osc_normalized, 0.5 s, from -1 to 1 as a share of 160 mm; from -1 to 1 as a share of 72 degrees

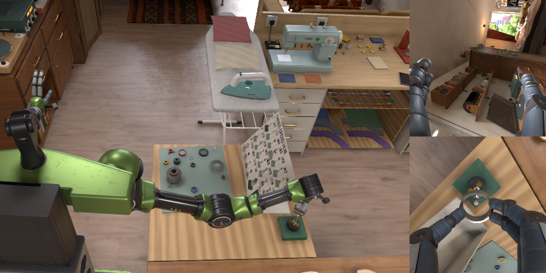R 250 -907 937, 0 1 -100, -86 50 0, 33, tips 0 -26 145, 12 24 147, -12 24 147. L 643 220 1176, 95 0 32, 32 0 -95, 126, tips 0 75 145, 12 -74 147, -12 -74 147. Base. Camera -622 -440 2203, 70 -3 -71, 3 -100 7

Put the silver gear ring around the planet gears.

[0.003, 0.002, -0.396, -0.003, 0.005, 0.000, 0.71, 0.000, 0.000, 0.000, 0.000, 0.000, 0.000, 0.000, 0.000, 0.000, 0.000, 0.000, 0.000, 0.000, 0.000, 0.000, -1.00, 0.000, 0.000, 0.000, 0.000, 0.000, 0.000, 0.000, 0.000, 0.000, 0.000, 0.000, 0.000]
